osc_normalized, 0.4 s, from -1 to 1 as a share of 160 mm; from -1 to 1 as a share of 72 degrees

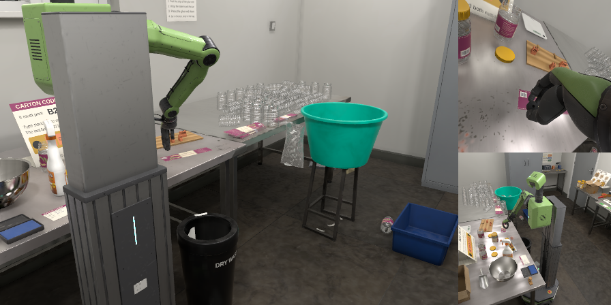R 278 -508 74, -3 0 -100, 81 -59 -3, 17, tips 15 30 124, 24 61 125, 6 62 125, -10 43 56. Base. Camera -987 544 614, 61 -72 -33, -76 -65 -1

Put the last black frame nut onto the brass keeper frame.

[-0.028, 0.010, 0.019, -0.001, -0.003, 0.001, 0.97, 0.000, 0.000, 0.000, 0.000, 0.000, 0.000, 0.000, 0.000, 0.000, 0.000, 0.000, 0.000, -0.575, -0.036, 0.105]
